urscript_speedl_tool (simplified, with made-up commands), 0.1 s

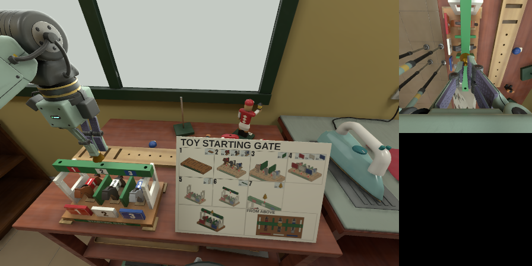R -267 285 297, 0 100 0, 7 0 100, 7. Base. Camera 528, 0 62 78, 100 0 0

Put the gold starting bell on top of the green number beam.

speedl(in_tool([0.001, 0.000, 0.016, 0.00, 0.00, 0.00]), a=5)
rq_move(244)
set_base([0.000, 0.000, 0.00])
